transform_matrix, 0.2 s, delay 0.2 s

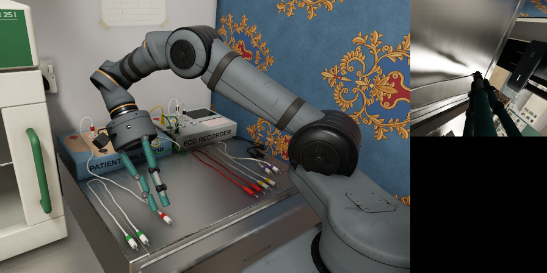R 439 114 37, -66 -5 -75, -31 -89 33, 20. Camera -55 392 451, 72 -56 -41, -60 -80 5
matrix: 0.687 -0.306 -0.660 0.439 -0.449 -0.892 -0.054 0.114 -0.572 0.333 -0.750 0.037; gripper: 0.020

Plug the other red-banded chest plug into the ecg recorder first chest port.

matrix: 0.655 -0.294 -0.696 0.433 -0.454 -0.890 -0.051 0.113 -0.604 0.350 -0.716 0.019
